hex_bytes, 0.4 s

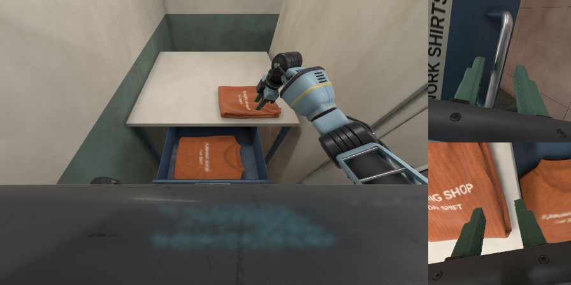R 201 443 536, -19 96 20, -2 20 -98, 36. L -9 669 167, 25 54 80, 0 83 -56, 36. Base. Head 0 54. Camera 714, 0 81 58, 100 0 0

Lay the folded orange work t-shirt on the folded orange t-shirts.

800800800800800800AB491C80D7737ED9A3841ACA800800800800800
